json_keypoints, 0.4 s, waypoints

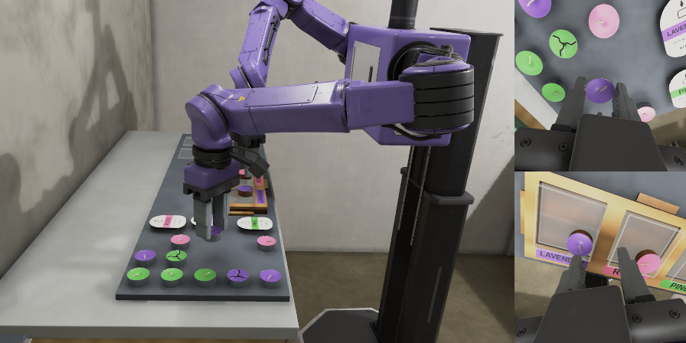R 419 87 82, 0 0 -100, 43 -90 0, 42. L 497 370 75, 1 -1 -100, -64 -76 0, 35. Base. Camera 493 1081 454, -10 -93 -36, -100 9 4
{"right": {"points": [418.9, 87.1, 201.5, 406.0, 114.9, 81.4, 432.5, 58.4, 81.7]}, "left": {"points": [496.0, 371.0, 195.2, 479.0, 349.2, 75.2, 514.7, 391.6, 75.2]}, "base": [0.0, 0.0, 0.000]}

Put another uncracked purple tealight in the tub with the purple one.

{"right": {"points": [422.2, -83.5, 203.6, 396.6, -63.2, 83.4, 448.4, -104.8, 83.7]}, "left": {"points": [444.0, 210.7, 204.8, 427.4, 190.4, 84.8, 461.2, 230.5, 84.8]}}
